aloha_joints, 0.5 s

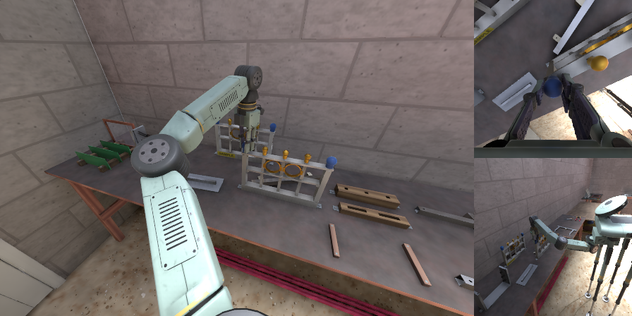R joints -39 109 75 71 76 110 9, 799 12 240, 0 0 -100, -71 -70 0, 30. Torso joints 571. Base. Head 4 35. Camera 244 7 559, 82 6 -57, 7 -100 0
[-0.678, 1.907, 1.314, 1.233, 1.323, 1.916, 0.154, 0.25, 0.571, 0.000, 0.000, 0.000, 0.072, 0.602]

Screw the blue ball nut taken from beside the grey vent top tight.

[-0.678, 1.908, 1.321, 1.234, 1.321, 1.908, 1.237, 0.00, 0.572, 0.000, 0.000, 0.000, 0.071, 0.603]
